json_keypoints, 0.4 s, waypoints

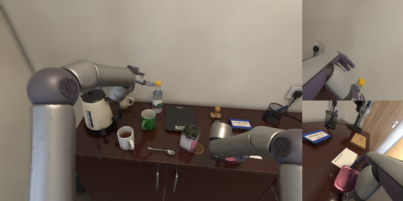R 624 -171 19, 18 5 -98, 25 -97 0, 42, tips 14 6 137, 27 96 139, 5 32 86, -11 28 76. L 721 307 284, 73 -51 -46, -57 -82 0, 80, tips 17 -3 137, 27 -100 138, 5 -100 138, -16 -100 134. Camera 51 30 726, 73 28 -62, 35 -94 0
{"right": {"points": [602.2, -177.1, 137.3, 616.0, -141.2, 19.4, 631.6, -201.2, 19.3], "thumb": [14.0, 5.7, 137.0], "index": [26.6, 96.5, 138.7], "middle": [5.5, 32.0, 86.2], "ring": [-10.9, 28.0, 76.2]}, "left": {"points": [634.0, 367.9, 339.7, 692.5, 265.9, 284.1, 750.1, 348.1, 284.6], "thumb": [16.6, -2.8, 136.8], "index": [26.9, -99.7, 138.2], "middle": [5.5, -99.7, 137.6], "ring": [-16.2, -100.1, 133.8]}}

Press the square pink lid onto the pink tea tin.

{"right": {"points": [603.0, -172.5, 182.2, 616.6, -143.8, 64.2, 630.5, -188.2, 64.2], "thumb": [20.2, 38.8, 133.5], "index": [23.6, 62.6, 133.7], "middle": [5.5, 31.5, 79.7], "ring": [-10.9, 28.0, 71.2]}, "left": {"points": [633.9, 367.9, 339.7, 692.4, 265.8, 284.2, 750.2, 348.1, 284.6], "thumb": [16.7, -2.3, 137.2], "index": [26.8, -99.6, 138.1], "ring": [-16.0, -100.3, 133.8]}}
